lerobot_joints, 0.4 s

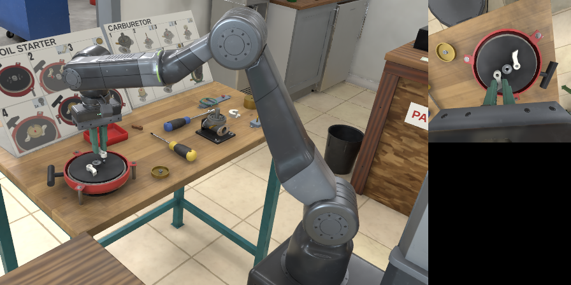R joints -30 41 61 0 78 42, 601 238 90, -1 0 -100, 21 98 0, 10. Torso joints 385. Base. Camera -216 750 669, 56 -66 -50, -73 -68 8
{"j1.pos": -30.0, "j2.pos": 41.3, "j3.pos": 61.2, "j4.pos": 0.1, "j5.pos": 77.7, "j6.pos": 42.3, "grip.pos": 9, "t1.pos": 385.3, "forward.pos": 0.0, "left.pos": 0.0, "turn_left.pos": 0.0}

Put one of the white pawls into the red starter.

{"j1.pos": -30.0, "j2.pos": 41.8, "j3.pos": 62.1, "j4.pos": 0.1, "j5.pos": 76.3, "j6.pos": 42.2, "grip.pos": 0, "t1.pos": 385.3, "forward.pos": 0.0, "left.pos": 0.0, "turn_left.pos": 0.0}
